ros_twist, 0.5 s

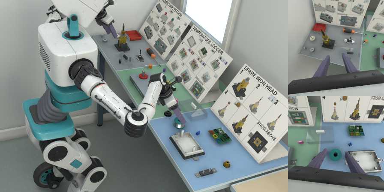R 489 -359 63, 53 -13 -84, -25 -97 -1, 78. L 431 365 168, 49 16 -86, 30 -95 0, 52. Base. Camera -410 -1479 1172, 42 70 -58, 88 -46 9

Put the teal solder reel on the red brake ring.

right_twist: {linear: {x: 0.007, y: -0.005, z: -0.046}, angular: {x: 0.00, y: 0.00, z: 0.00}}
right_gripper: {position: 0.073}
left_twist: {linear: {x: 0.000, y: 0.000, z: 0.000}, angular: {x: 0.00, y: 0.00, z: 0.00}}
left_gripper: {position: 0.052}
cmd_vel: {linear: {x: 0.000, y: 0.000}, angular: {z: 0.000}}
